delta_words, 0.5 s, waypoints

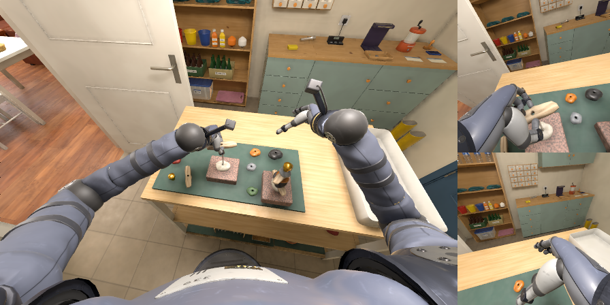R 200 375 410, -49 77 42, 64 0 77, 96, tips 15 -12 123, 21 106 124, 4 106 125, -13 107 122, -28 104 102. L -24 481 389, 37 93 5, 14 -1 -99, 13, tips 17 -27 107, 17 -65 109, 6 -45 63, -10 -43 56, -22 -42 51. Base. Head -5 53. Camera 684, 0 80 60, 100 0 0

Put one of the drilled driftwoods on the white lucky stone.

R right 0t500500500i500500500r500500500 L down 19 tipaway 0 close 13t500496498i501507497m500500500r500500500l501501501 B500500500 E505498
